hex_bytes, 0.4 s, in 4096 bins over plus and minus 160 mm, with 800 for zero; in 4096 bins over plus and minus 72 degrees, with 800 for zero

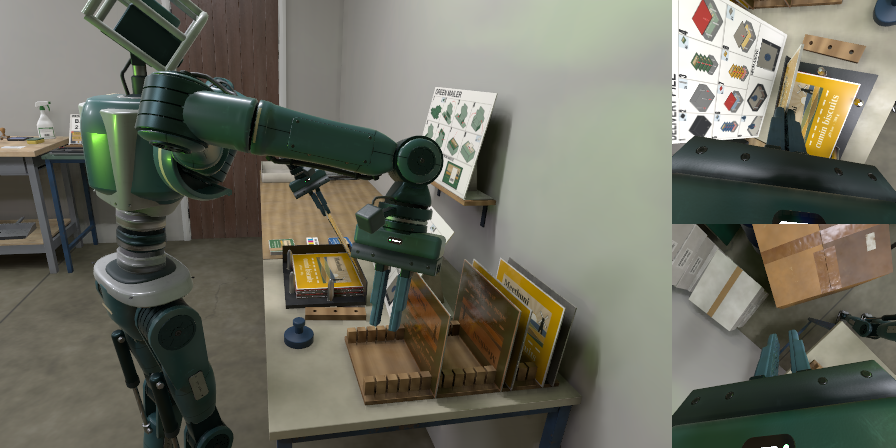R 77 305 479, -13 96 -25, -91 -1 41, 15. L -17 388 1173, 51 86 -10, -86 49 -13, 2. Base. Camera 651, 1 34 94, 100 -4 0

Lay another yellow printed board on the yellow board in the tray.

7FD801805800800800DCD7EE819841800800800FEE800800800
